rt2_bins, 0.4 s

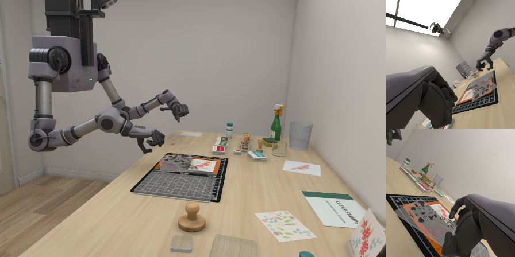R 538 -268 83, 44 15 -89, 84 30 46, 17, tips 15 24 109, 23 69 110, 5 44 75, -11 40 66, -27 38 60. L 561 114 142, 30 -64 -71, -31 64 -71, 0, tips 21 -44 81, 20 -46 124, 5 -44 75, -11 -40 66, -27 -38 60. Base. Camera 829 -1305 400, -13 97 -20, 99 14 3

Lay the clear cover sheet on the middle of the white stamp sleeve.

0 140 133 102 115 164 122 210 128 128 128 128 128 128 128 128 128 128 128 128 128 128 128 128 128 128 128 128 128 255 128 128 128 128 128 128 128 128 128 128 128 128 128 128 128 128 128 128
